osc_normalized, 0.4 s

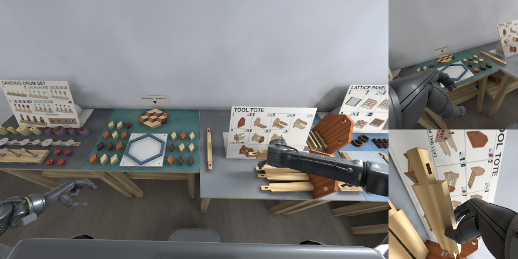R 476 -398 151, 1 -67 -74, 100 2 -1, 13, tips 13 26 104, 20 51 105, 6 52 105, -8 33 50, -17 32 46. L 253 379 205, -1 -51 -86, -100 2 0, 42, tips 13 -12 105, 20 -67 105, 5 -67 105, -8 -34 55, -18 -33 50. Base. Camera 128 2 738, 63 1 -78, 2 -100 0

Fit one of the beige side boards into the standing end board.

[0.000, -0.024, -0.117, 0.000, 0.000, 0.000, 1.00, 0.000, 0.000, 0.000, 0.000, 0.000, 0.000, 0.000, 0.000, 0.000, 0.000, 0.000, 0.000, 0.000, 0.000, 0.000, 0.000, 0.000, 0.000, 0.000, 0.000, 0.000, -0.04, 0.000, 0.000, 0.000, 0.000, 0.000, 0.000, 0.000, 0.000, 0.000, 0.000, 0.000, 0.000, 0.000, 0.000, 0.000, 0.000, 0.000, 0.000]
